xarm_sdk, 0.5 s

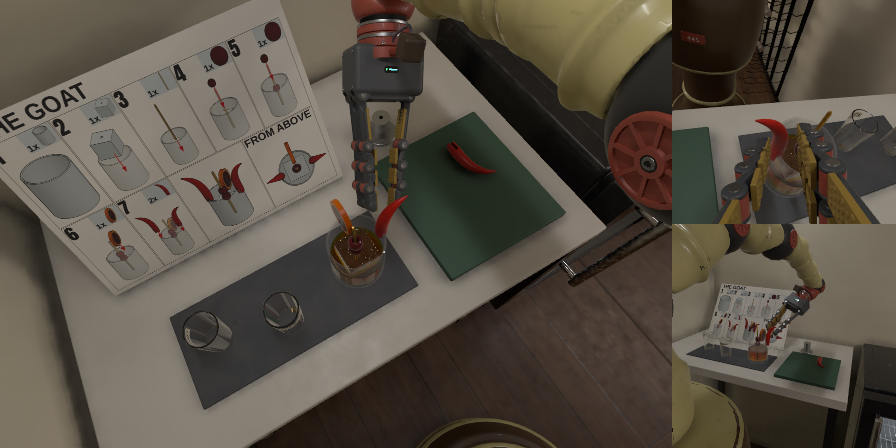R 614 193 131, -78 20 -60, 1 95 30, 26. Camera 366 274 610, 41 -3 -91, -21 -97 -7
arm.set_servo_cartesian([613.9, 193.1, 130.7, 153.1, -47.8, -159.9])
arm.set_gripper_position(167)

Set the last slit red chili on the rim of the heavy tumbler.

arm.set_servo_cartesian([646.6, 158.4, 154.6, 156.8, -37.8, -161.4])
arm.set_gripper_position(186)
